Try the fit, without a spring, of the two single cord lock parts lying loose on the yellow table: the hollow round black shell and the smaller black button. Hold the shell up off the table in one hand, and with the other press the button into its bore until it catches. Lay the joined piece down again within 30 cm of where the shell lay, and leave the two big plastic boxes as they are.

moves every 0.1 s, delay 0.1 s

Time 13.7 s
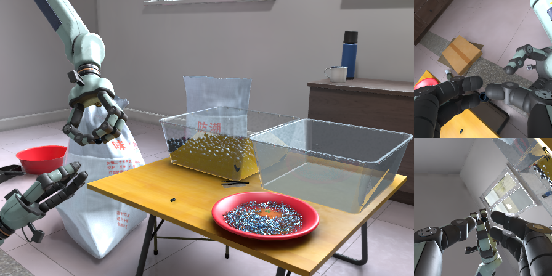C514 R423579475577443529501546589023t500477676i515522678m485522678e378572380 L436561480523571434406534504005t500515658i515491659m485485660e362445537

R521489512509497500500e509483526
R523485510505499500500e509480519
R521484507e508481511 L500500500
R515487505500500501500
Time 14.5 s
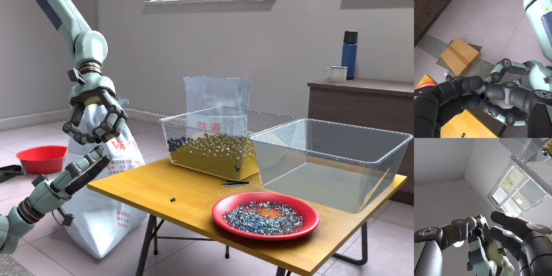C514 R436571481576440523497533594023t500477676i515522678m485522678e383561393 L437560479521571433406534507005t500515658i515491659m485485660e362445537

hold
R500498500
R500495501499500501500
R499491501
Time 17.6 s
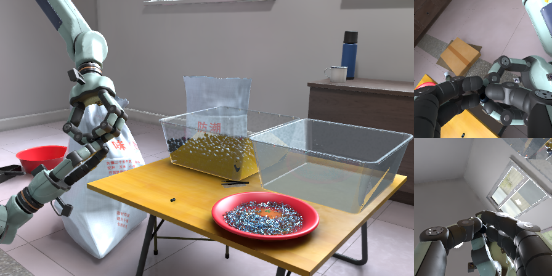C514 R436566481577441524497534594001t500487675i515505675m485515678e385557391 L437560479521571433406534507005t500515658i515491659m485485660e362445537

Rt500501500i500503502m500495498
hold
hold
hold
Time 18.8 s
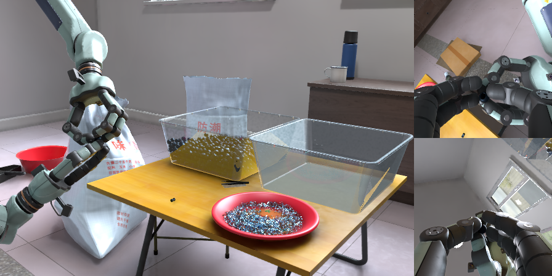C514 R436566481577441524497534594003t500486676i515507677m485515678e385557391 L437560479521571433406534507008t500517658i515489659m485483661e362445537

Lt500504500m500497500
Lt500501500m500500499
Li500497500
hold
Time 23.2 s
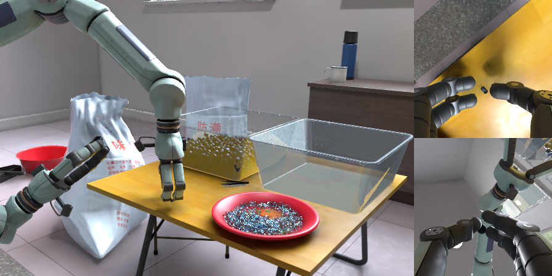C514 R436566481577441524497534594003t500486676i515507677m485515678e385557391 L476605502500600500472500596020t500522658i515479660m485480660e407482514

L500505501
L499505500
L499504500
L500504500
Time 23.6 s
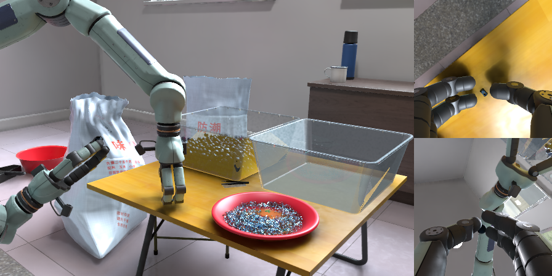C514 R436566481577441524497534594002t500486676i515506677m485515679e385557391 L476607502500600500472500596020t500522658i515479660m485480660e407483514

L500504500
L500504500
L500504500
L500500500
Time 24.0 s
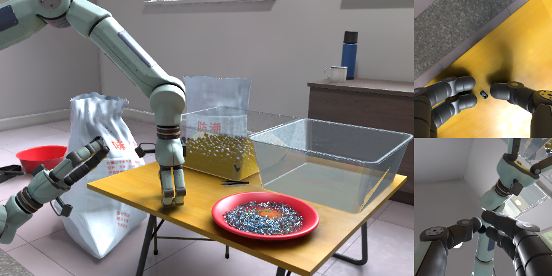C514 R436566481577441524497534594002t500486676i515506677m485515679e385557391 L476608502500600500472500596020t500522658i515480660m485480660e407484514

Lm500500501
Rt500504499i500499500m500494497 Lt500500501
hold
hold
hold
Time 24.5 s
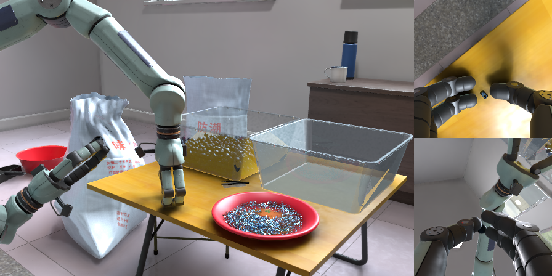C514 R436566481577441524497534594002t500486676i515506677m485515678e385557391 L476608502500600500472500596020t500522659i515479660m485480660e407484514

Lt500497500i500503500m500503500
Lt500495500i500505500m500505500
Lm500505500
L500501500t500496500i500505500m500505500
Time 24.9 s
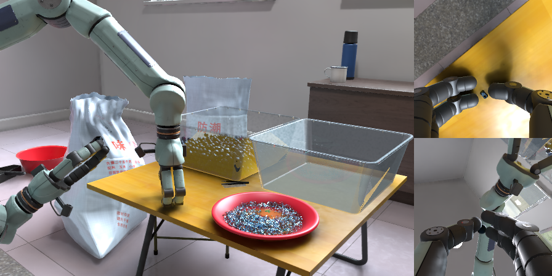C514 R436566481577441524497534594002t500486676i515506677m485515678e385557391 L476608502500600500472500596013t500518659i515483660m485483660e407484514

Lt500497500i500505500m500505500
Lt500497500i500505500m500505500
Lt500497500i500505500m500505500
Lt500496500i500505500m500505500
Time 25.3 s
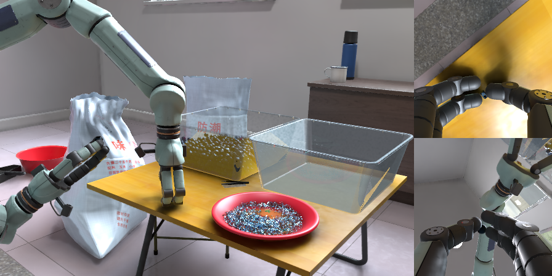C514 R436566481577441524497534594002t500486676i515506677m485515678e385557391 L476608502500600500472500596003t500514658i515489660m485489660e407484514

Lt500496500i500505500m500504500
L500502500t500496500
Lt500500499i500500499m500501499
L499501500t500499498i500500499m500502498
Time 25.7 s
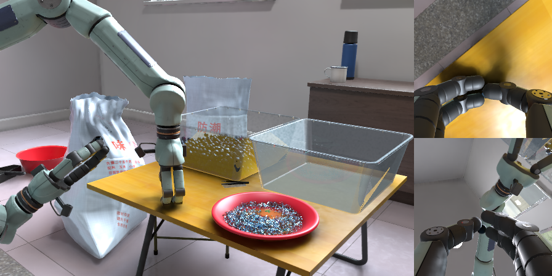C514 R436566481577441524497534594002t500486676i515506677m485515678e385557391 L476608502500600500472500596000t500511659i515493660m485491660e407484514

hold
Lt500498499i500501500m500503499
hold
hold
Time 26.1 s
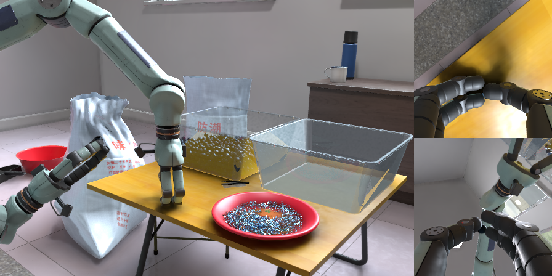C514 R436566481577441524497534594002t500486676i515506677m485515678e385557391 L476608502500600500472500596000t500512658i515493659m485491659e407484514

L501501500
hold
L500501500
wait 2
L500497500
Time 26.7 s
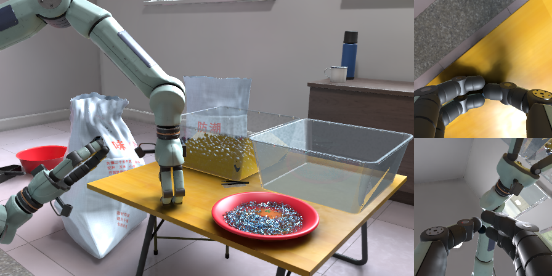C514 R436566481577441524497534594002t500486676i515506677m485515678e385557391 L476608502500600500472500596000t500512658i515493659m485492659e407484514

L500492500
L500485500
L500479500
L499468499499499500500
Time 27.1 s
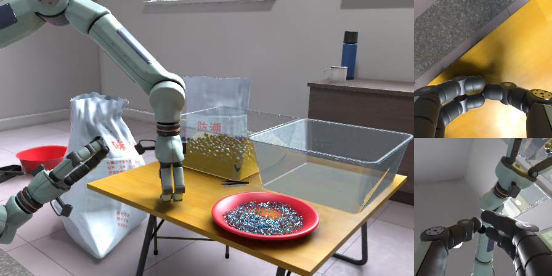C514 R436566481577441524497534594002t500486676i515506677m485515678e385557391 L476604502500600500472500596000t500512658i515493659m485492660e406480514

L497460498496498501500
L493458497491496501500
L490461496486494502500
L488463495484493503500
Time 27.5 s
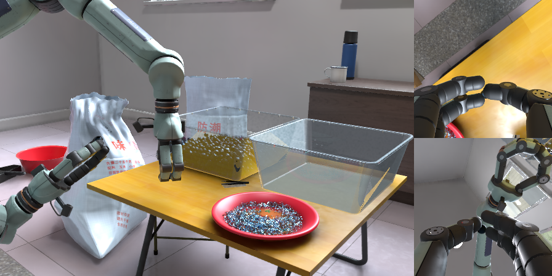C514 R436566481577441524497534594002t500486676i515506677m485515678e385557391 L475590501500600494469506595000t500512658i515493659m485492660e401473518

L488464495483492503500
L487466495483492502500
L487466495483492502500
L488466494483493503500
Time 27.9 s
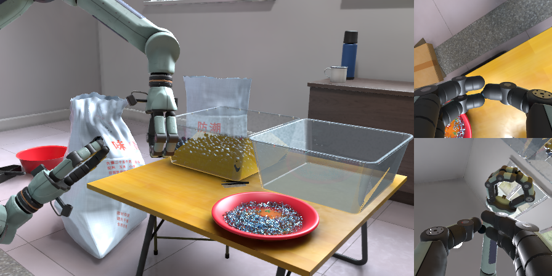C514 R436566481577441524497534594002t500486676i515506677m485515678e385557391 L469573498499595468457529586000t500512658i515493659m485492660e390465531

L488466495483493503500
L488467495483493503500
L488467495483492502500
L487467495483492502500
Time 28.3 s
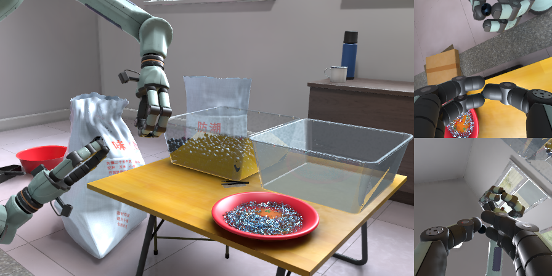C514 R436566481577441524497534594002t500486676i515506677m485515678e385557391 L464560496500586449449544574000t500512658i515494659m485492660e384462537

L487468495484493502500
L486473493484493503500
L485480492483493503500
L484488492483493502500
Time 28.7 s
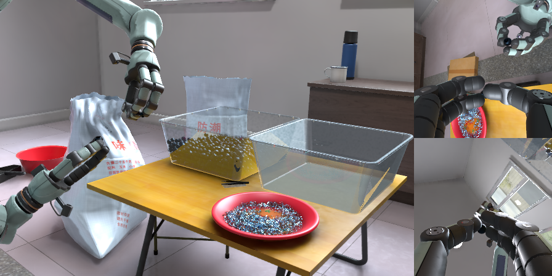C514 R436566481577441524497534594002t500486676i515506677m485515678e385557391 L458546492505570429439558553000t500512658i515494659m485492660e374457544

L483496492483493502500
L482500490483493502500
L481502490483493502500
L481502490484493502500
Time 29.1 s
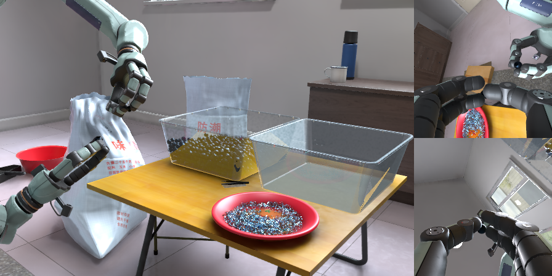C514 R436566481577441524497534594002t500486676i515506677m485515678e385557391 L451543488512551415432567531000t500512658i515494659m485492660e369457549

L481502490484493502500
L481502489484493503500
L481503490483492503500
L481503489483492502500
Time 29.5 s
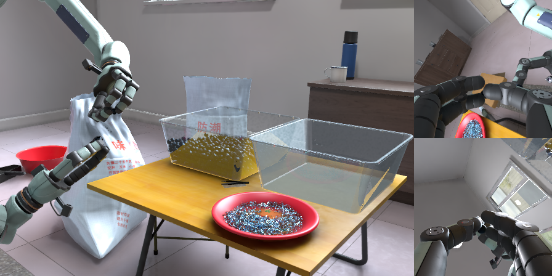C514 R436566481577441524497534594002t500486676i515506677m485515678e385557391 L443544483520531407428569508000t500512658i515494659m485492660e367459554

L481506490485493502500
L486512493488495501500
L491519497492497501500
L496520500
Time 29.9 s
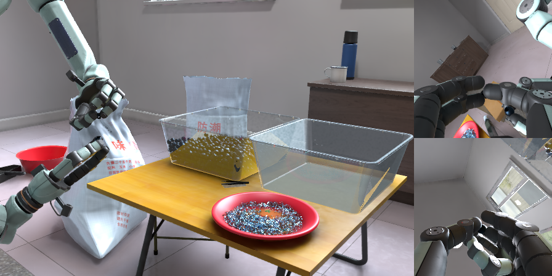C514 R436566481577441524497534594002t500486676i515506677m485515678e385557391 L437546480528514405426567488000t500512658i515494659m485492660e367464559

L498515501499500500500
L500509501
hold
hold
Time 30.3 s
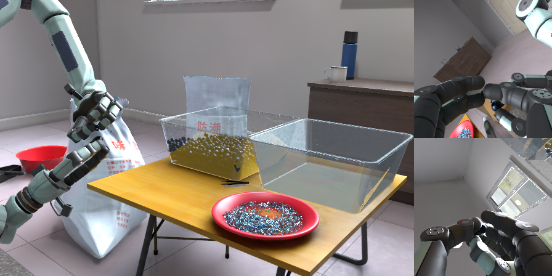C514 R436566481577441524497534594002t500486676i515506677m485515678e385557391 L436552480529511405426566485000t500512658i515494659m485492660e370470563

hold
L500501500502500501500
L500503500503500502500
L501505500504500502500
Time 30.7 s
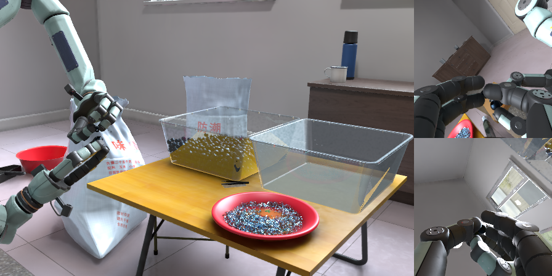C514 R436566481577441524497534594002t500486676i515506677m485515678e385557391 L436553480529513405426566486000t500512658i515494659m485492660e370470562

L501507501504500502500
L500505501
L500504501
hold
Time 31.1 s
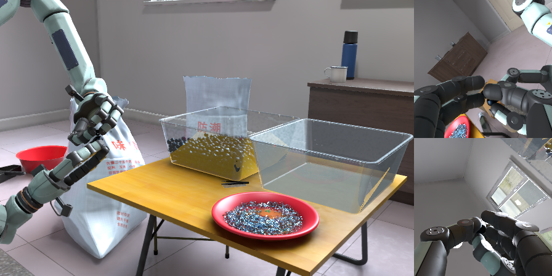C514 R436566481577441524497534594002t500486676i515506677m485515678e385557391 L436555480529517406424564489000t500512658i515494659m485492660e370468561

L500501500
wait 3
L500501499
L500502499
L500502500
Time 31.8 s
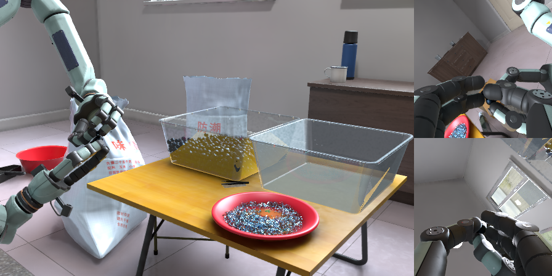C514 R436566481577441524497534594002t500486676i515506677m485515678e385557391 L436556480529517406424565489000t500512658i515494659m485492660e371469561

L500502500
hold
L500501500
hold
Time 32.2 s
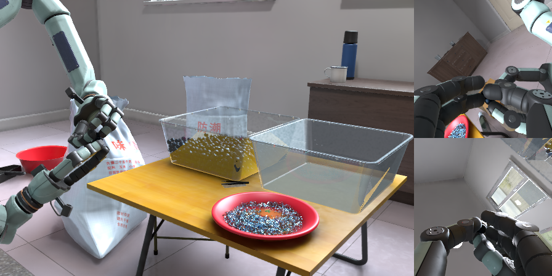C514 R436566481577441524497534594002t500486676i515506677m485515678e385557391 L436557480529517406424565489000t500512658i515494659m485492660e371470562

hold
hold
L500501501
hold
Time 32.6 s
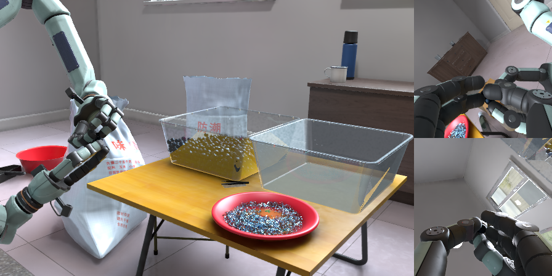C514 R436566481577441524497534594002t500486676i515506677m485515678e385557391 L436557480529517406424565489000t500512658i515494659m485492660e371470562

hold
Lt500498500i500501500m500504498
hold
Lt500499500m500503499
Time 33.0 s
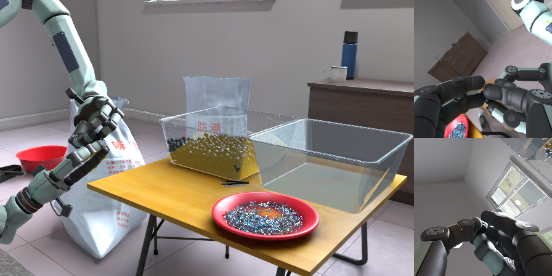C514 R436566481577441524497534594002t500487676i515506677m485515678e385557391 L436557481529517406424564489000t500511658i515494659m485492660e371470562

Li500499500m500501500
Lt500501500m500500499
Li500498500m500499500
Lt500502500i500498500
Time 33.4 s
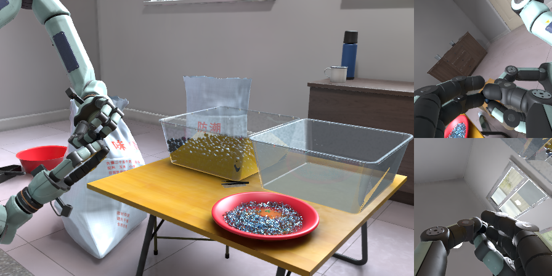C514 R436566481577441524497534594002t500487676i515506677m485515678e385557391 L436557481529517406424564489000t500512658i515493659m485491660e371470562

Lt500502500i500498500m500498500
Lt500504500i500496500m500496500
Lt500508501i500492501m500493500
Lt500509501i500492501
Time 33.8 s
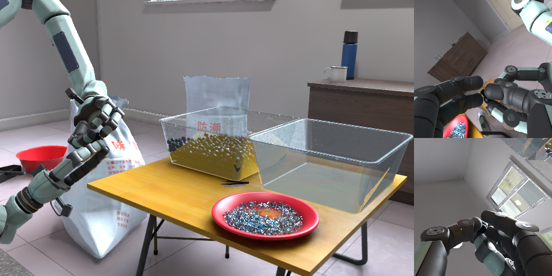C514 R436566481577441524497534594002t500487676i515506677m485515678e385557391 L436557481529517406424564489003t500515658i515490659m485488660e371470562

Lt500508500
hold
Lt500499500
Lt500496500
hold
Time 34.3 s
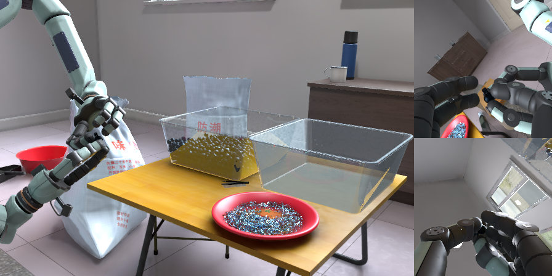C514 R436566481577441524497534594001t500487676i515506677m485515678e385557391 L436557481529517406424565489017t500523658i515483660m485483660e371470562

Lt500497500
hold
hold
L499495499499500503500
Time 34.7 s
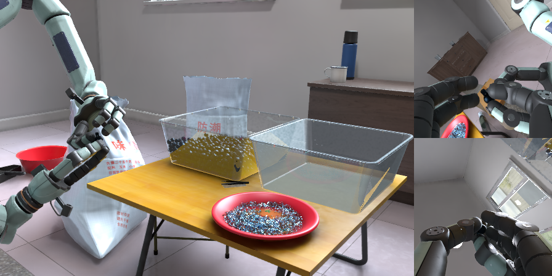C514 R436566481577441524497534594001t500487676i515506677m485515678e385557391 L436557481529517406424565489013t500519659i515483660m485483660e371470562

L498490498498501507500
L497487497497501510500
L496488496496501513500
L494491495495501516500
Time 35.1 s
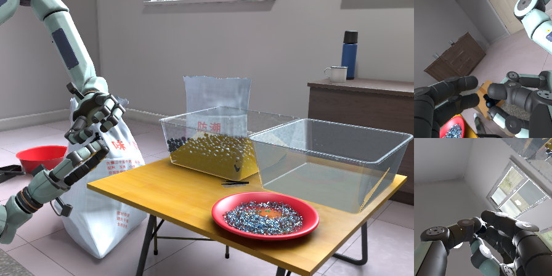C514 R436566481577441524497534594001t500487676i515506677m485515678e385557391 L435553480526517405418555487013t500519659i515483660m485483660e370466559

L493496495495501517500
L492498496495501517500
L492498495495501516500
L494499496495501515500
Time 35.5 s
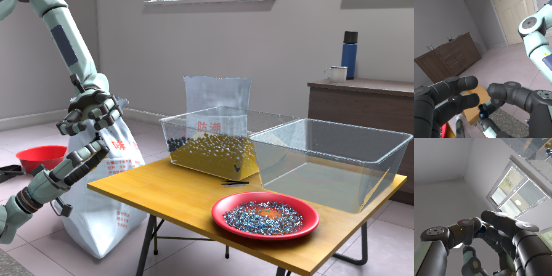C514 R436566481577441524497534594001t500487676i515506677m485515678e385557391 L432551478521516404407533486013t500519659i515483660m485483660e371465557

L495500497496501512500
L497502499498500508500
L498503500499500504500
L500503500
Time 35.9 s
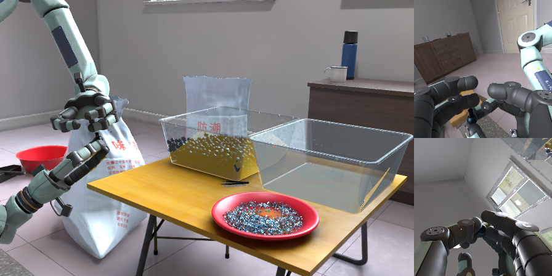C514 R436566481577441524497534594001t500487676i515506677m485515678e385557391 L430551477518515403403518485013t500519659i515483660m485483660e372465557

hold
hold
hold
L500501500
L500502501
